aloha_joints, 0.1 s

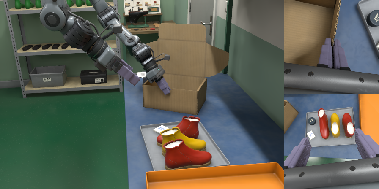R joints 23 119 -118 125 47 5 -106, 167 -547 327, 72 1 -70, 2 -100 0, 94. L joints 27 -3 -83 68 0 -51 -129, 396 -199 103, 46 -34 -82, -59 -81 0, 6. Torso joints 644. Base. Camera 0 -1460 653, 20 90 -39, 97 -23 -4
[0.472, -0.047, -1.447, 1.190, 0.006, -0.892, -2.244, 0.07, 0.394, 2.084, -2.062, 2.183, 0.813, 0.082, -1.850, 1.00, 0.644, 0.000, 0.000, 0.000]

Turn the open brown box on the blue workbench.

[0.472, -0.047, -1.448, 1.190, 0.007, -0.893, -2.244, 0.28, 0.394, 2.084, -2.062, 2.183, 0.813, 0.082, -1.851, 1.00, 0.644, 0.000, 0.000, 0.000]
